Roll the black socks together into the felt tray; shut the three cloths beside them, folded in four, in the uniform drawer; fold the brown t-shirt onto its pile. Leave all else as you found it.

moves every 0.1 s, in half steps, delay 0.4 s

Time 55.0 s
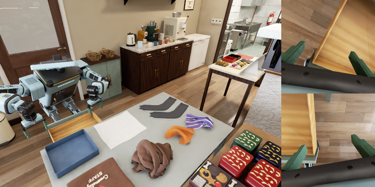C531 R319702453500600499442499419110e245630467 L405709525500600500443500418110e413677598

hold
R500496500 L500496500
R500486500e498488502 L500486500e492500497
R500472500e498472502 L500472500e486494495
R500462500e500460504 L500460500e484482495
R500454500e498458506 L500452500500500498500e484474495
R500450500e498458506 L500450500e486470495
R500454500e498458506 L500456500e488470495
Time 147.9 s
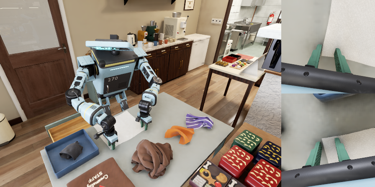C531 R453711428500600500435500576033e390638469 L509711473500600500435500576032e533652546

hold
hold
hold
R500506500500500498494 L502508498500500500493
hold
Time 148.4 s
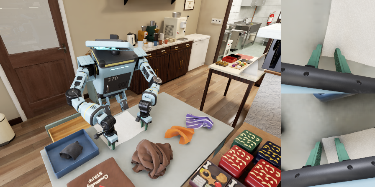C531 R452711428499600500435499576027e390638470 L509711473499600500434500576032e532652546

R500508498500500500497
hold
R500506498500500500496 L502508498498500498494
hold
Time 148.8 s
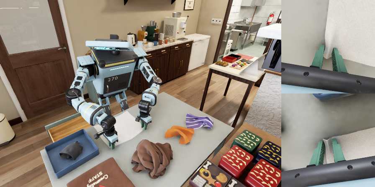C531 R452711428500600500435500576021e390638470 L508711473499600500435499576020e532652546

R500506498500500500497 L502508498500500500497
hold
R500506498500500500497 L502508498500500500497
hold
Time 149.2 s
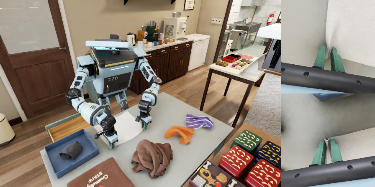C531 R453711428500600500435500576014e390638470 L508711473500600500435500576014e532652546

L502508498500500500497
hold
R500506500500500500495
hold
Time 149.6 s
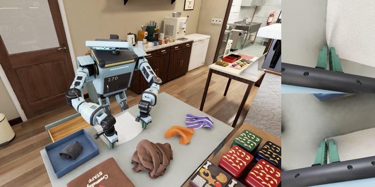C531 R453711428500600500435500576007e390638470 L508711473499600500435499576007e532652546

hold
hold
hold
hold
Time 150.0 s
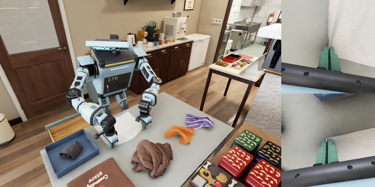C531 R453711428500600500435500576002e390638470 L509711473499600501435499576003e532652546

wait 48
R498498500 L500498500
R496486502 L500486502
R496474504 L498474504
R496466506 L496466506e514482501
R496464506 L496466506e514480501
R496466504 L496466506
R498474504 L496474504500500500500
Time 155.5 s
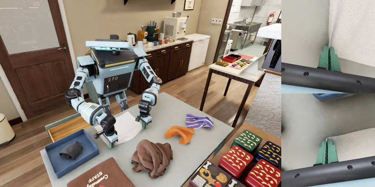C531 R452710428500600500435500576002e389638469 L509710473499600501435499576003e533651546

R498480504e492484499 L498480502
R498490502 L500488502
hold
hold
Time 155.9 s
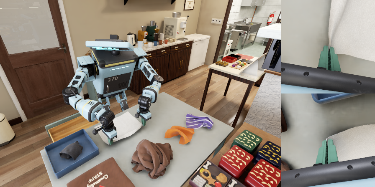C531 R451702430500600500435500576002e386634469 L508702474499600500434499576003e536648546

R500500500
hold
hold
R491488511498500498500 L491488511498500498500
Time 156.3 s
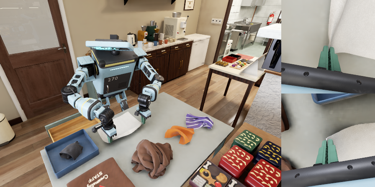C531 R451700430500600500435500576002e386632469 L507699475499600500435500576003e536647546

R484474523496500498500 L482474523
R478462530496500496500 L478462530496500496500
R473460536496500496500 L473460536494500496500
R473464536496502496500 L473464536494500496500
R473470536496500496500 L473470536496500496500
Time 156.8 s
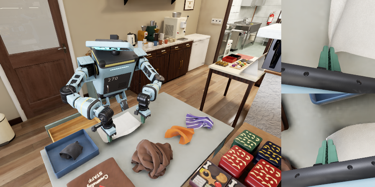C531 R449697432501600498435502576002e381631469 L505697477500600499434501576003e538646547

R476478532494500496500 L476478532496500496500
R478484528492500493500 L478486528494500494500
R480488527492500493500e459490513 L480490529492500493500
R480490527492500493500e459490515 L480490527492500493500e508494503
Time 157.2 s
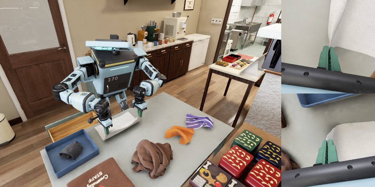C531 R443689440504600495435507576002e369628471 L500689485504600495435507575003e542645550

R480492527492500493500e459494517 L480492525492500493500e508482501
R480494527493500491500 L480492525491500491500e508474499
R480496527493500491500 L480494527491500491500e504482498
R480498527492500493500 L478498528492500493500e500492498
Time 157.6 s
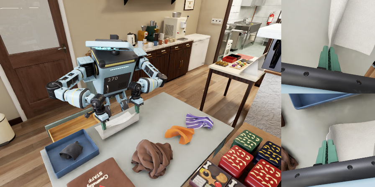C531 R439686446509599489435514575002e362626473 L495686491508599490435513575003e544646550

R478502526490500493500 L478500528492500493500e498486496
R478506528491500491500 L478506528492500493500e497478492
R476514530491500491500 L476514530493500491500e495490492
R476520530491500491500 L476518532491500491500
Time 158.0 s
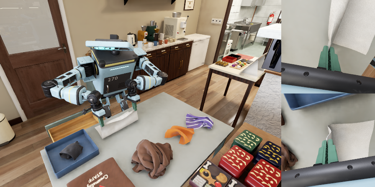C531 R434684452515597482437523574002e351626478 L490685497515597482436523573003e545641550

R476524530492500493500 L476522530490500493500
R478526530492500493500 L476526530492500493500e485500491
R478528530492500493500 L478528528492500493500e483486487
R478528528492500493500 L478528528494500494500e483494489
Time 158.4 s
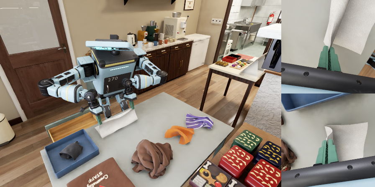C531 R430687458520595476438531572002e344626482 L486687503520595476438531572003e544639549

R480530527494500494500 L480530529494500496500
R480532527496500496500 L480532527494500496500
R480538527494500498500 L480538527496500496500
R480540527494500496500 L478540526496502496500
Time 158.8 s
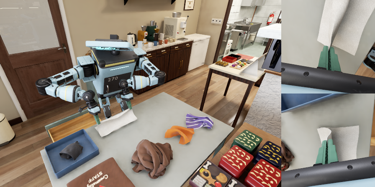C531 R425693465525592470440539570002e336628488 L481692509525592470439539569003e541639547

R480540523 L482540523
R482538521498500498500 L482538521496500498500
R487532517496500498500 L487530517
R491524513 L491522513498500498500
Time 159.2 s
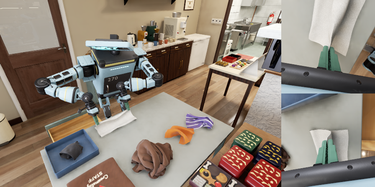C531 R420700471528590467441544568002e331630493 L476700515528590467441543568003e537643545

R495512508 L493512508
hold
R500500500
hold
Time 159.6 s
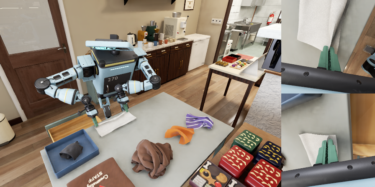C531 R417708475530589465442547567002e329631496 L473708519530589465442546567003e533649545

R500500500500500500514 L502500500500500500511
R500498500500500500511
R500496500500500500518 L500498500500500500514
R500494500 L500494500e498486494
R500492500500500500510 L498492500e497476490
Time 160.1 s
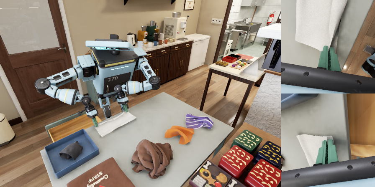C531 R417709476530589465442547567002e328631496 L472709520530589465442547567005e532650545

R498486502 L496486504e495474488
R494478506 L495476508500500500504e493470487
R491472507 L491468511e489460485
R494480506 L489464513e487456485
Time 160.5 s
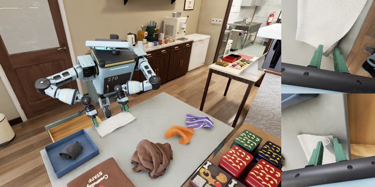C531 R417708476530589465442546567026e328631496 L472708520530588464442547567026e532649545

L493476508e491470489
L498492502
hold
hold
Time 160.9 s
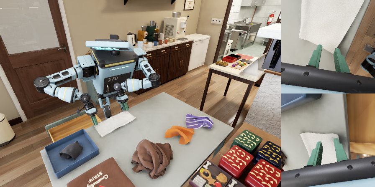C531 R415703477530588465442547567029e326629499 L471702522530588464442547567030e529639541

R510488501502494502505 L510492499504498502504
R518476499506486504508 L520482498506496504507
R526468500507482509500 L530474496509496509500
R532464500509478511504 L534468497511494511503
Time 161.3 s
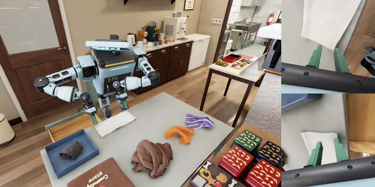C531 R415703477530589465442546567029e326629499 L470700523530588464442547567030e529638540

R534462501511476513500 L540466495511494511500
R534462503511474513503 L540466495511494511504
R532470506511474513500e539488463 L540470497513494511500
R527480508509474513500 L540472497513494509500
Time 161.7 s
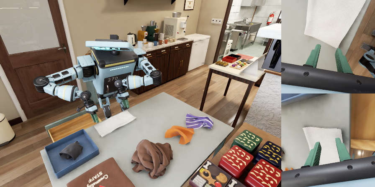C531 R419698477530591470435542563037e328629496 L474696522527591469439541568037e535636543

R525492508505472510500 L540478497507490509500
R523500510502472506500 L538482499504486506500
R523502512500470506500 L540482499504484504500
R523502512499468508500 L542482499504482506500
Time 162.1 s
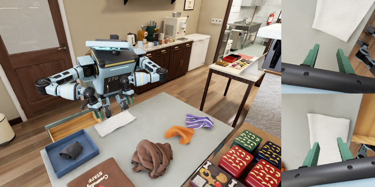C531 R427690478524596485418529550044e338627487 L484688521520596480432528568044e549631551

R523504512499468508500 L542484499504482506500
R523504512500468506500 L544486501504484506500
R523504512500466506500 L544484501504484506500
R523504514499464508500 L544486501504482506500
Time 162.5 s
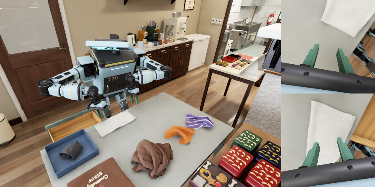C531 R431690480521597490409523534044e343628483 L491684521517597485425523562044e555630556

R523506514497464508500e540494479 L546486501504482506500
R521506514497466508500 L546488501504482506500e526490534
R521504514499466508500 L544486501504482506500
R521504514499466508500 L542486501504484506500
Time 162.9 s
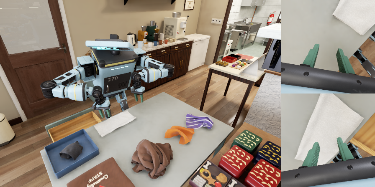C531 R437691483517598496402517506044e352629477 L502680521513599490415516551044e563628565

R519506513499468508500 L540490503504484506500
R519506511500468506500 L540490503504484506500
R517506511500470506500 L538488501504486504500
R515506511500472506500 L536490503504486504500
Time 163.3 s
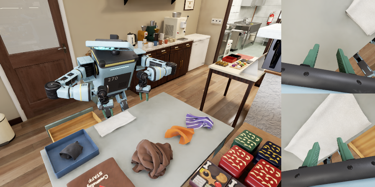C531 R441691485512599498402512482044e359627474 L511678522509599494409511540044e568627571

R515504511500474506500 L534492503502486504500
R515504509500476506500 L532492502502488504500
R513504509500478504500 L526492500502490504500
R512502507500480504500 L524494500502490504500
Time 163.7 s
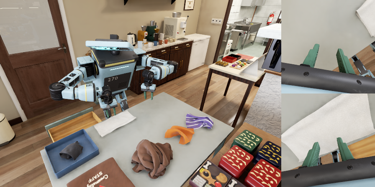C531 R446693488506600500410505456044e369628471 L521675522505600497404505529044e572626579

R508502507500484504500 L520494501502492502500
R508502505500488502500 L516496501502494502500
L508498501
R502500500500498500500
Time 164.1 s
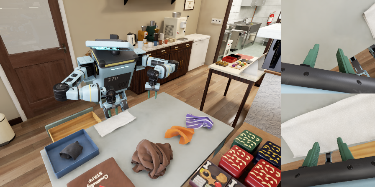C531 R449694490503600500418502442044e374629470 L527673523502600499402502521044e574626583

R500500500
hold
R500502500
R500516498500502500500
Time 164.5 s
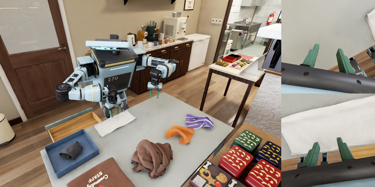C531 R450694491501600500424501435044e377629469 L530672523500600500401500516044e575626585

R500532496
R502544494500504500500e506514500
R503548492
R502544494500504500500
R500538498
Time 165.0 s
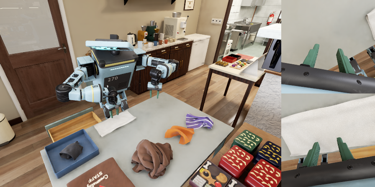C531 R450698491500600500424500435044e377631470 L530672523500600500401500516044e575626585

R500528498
R500520498
R500514500
R500512500
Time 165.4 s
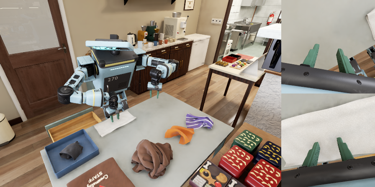C531 R451706490500600500422500438044e378634470 L530672523500600500401500516044e575626585

R500508500
R500506500
hold
hold
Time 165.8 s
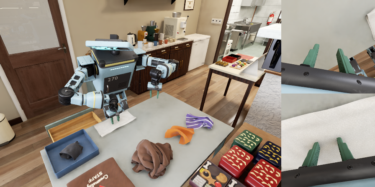C531 R451711490500600500422501438044e378636470 L530672523500600500401500516044e575626585

R500504500500500500490
hold
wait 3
R500504500500500500497
hold
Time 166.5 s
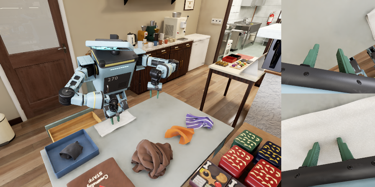C531 R451711489500600500422500438044e379637470 L530672523500600500401500516044e575626585

hold
R500504500502500500490
hold
hold
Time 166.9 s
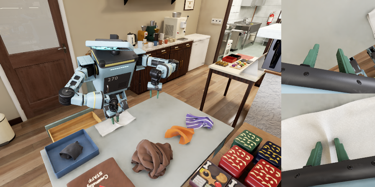C531 R451711489500600499422500438031e379637470 L530672523500600500401500516044e575626585

hold
R500502500500500500490
hold
R500502502500500498497
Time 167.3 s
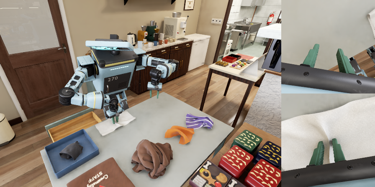C531 R451711489500600500422500438022e379637470 L530672523500600500401500516044e575626585

hold
R500502500
R500502500500500500503
R500502500500500500495
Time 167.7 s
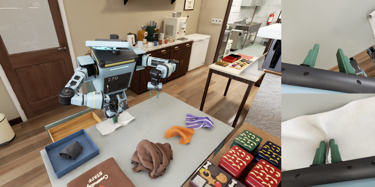C531 R451711489500600500422500438008e378637470 L530672523500600500401500516044e575626585

R500502500500500500494
R500502500500500500495
hold
hold
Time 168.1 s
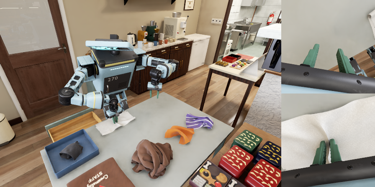C531 R451711489501600500422500438011e378637470 L530672523500600500401500516044e575626585

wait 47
R500490500
R500478500
R500468500
R500460500
R500456500
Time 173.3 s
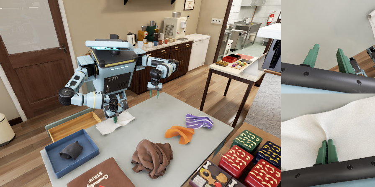C531 R451711489501600500422500438002e378637470 L530672523500600500401500516044e575626585

R500454500e500474498
R500456500e500474498
R500460500e500476498
R500468500
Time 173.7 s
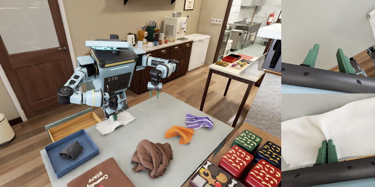C531 R451703489501600500422500438002e377633470 L530672523500600500401500516044e575626585

R500476500
R500488500
hold
R500500500
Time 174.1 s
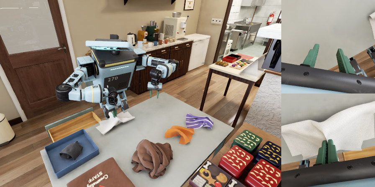C531 R451695489501600499422500438002e377629469 L530672523500600500401500516044e575626585

hold
hold
hold
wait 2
R500508500
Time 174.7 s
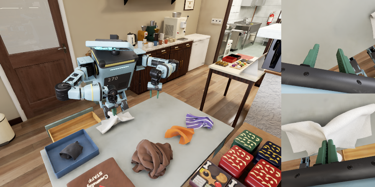C531 R451692489501600500422500438002e377627469 L530672523500600500401500516044e575626585

R500518500
R500526500
R500532500
R500536500
R500538500
R500538500
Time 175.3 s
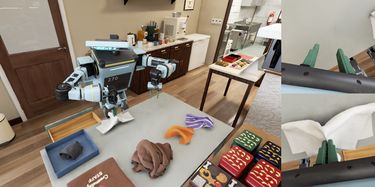C531 R451694489501600500422500438002e377628469 L530672523500600500401500516044e575626585

R500536500
R500532500
R500530500e506508500
R500522500
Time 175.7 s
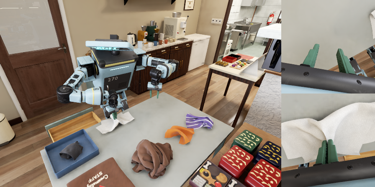C531 R451702489501600500422500438002e377632470 L530672523500600500401500516044e575626585

R500514500500500500540
R500510502500500500540
R500504500500500500532
hold
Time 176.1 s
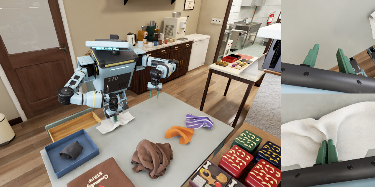C531 R451709489501600500422500438002e378635470 L530672523500600500401500516044e575626585

hold
R500502500
hold
hold
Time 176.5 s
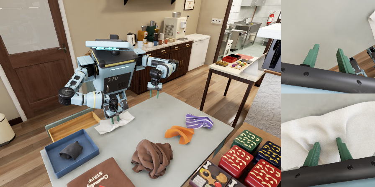C531 R451711489501600500422500438044e379636470 L530672523500600500401500516044e575626585

hold
R498488500 L488502497500498500496
R498474498 L474504494500496500492
R498464498 L462506493500494500500e488496473
R496460498 L454508493500492500497
R496462496 L450508492500492500500
R496466496500498500495 L448510492500490500497
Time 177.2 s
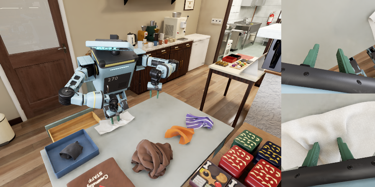C531 R451710490501600500422500438044e378636470 L529673523500600500401500515040e575626584

R492472495 L444512492500488500500
R486478493500498500491 L440514494500484500496
R477482492500496502500 L434516493500480500500
R471484492500494500495 L428520495500478500497
